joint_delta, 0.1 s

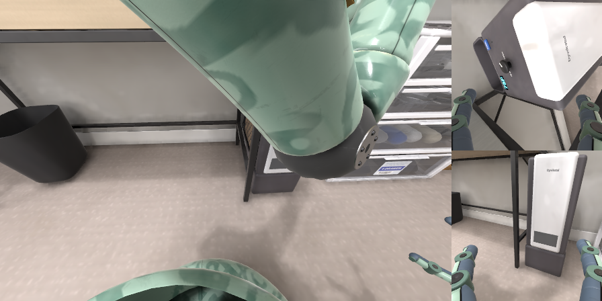R joints 6 19 2 92 110 -70 -18, 366 -112 414, 36 93 -7, 93 -35 8, 83, tips 0 -50 96, 0 49 97. L joints 52 -20 -3 111 -48 -98 3, 541 162 614, 56 46 -69, -70 -19 -69, 83, tips 0 50 96, 0 -49 97. Torso joints 7. Camera 112 56 648, 55 51 -66, 68 -74 0

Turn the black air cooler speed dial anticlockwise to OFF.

R500500500498500500499500 L567502586426485506521500
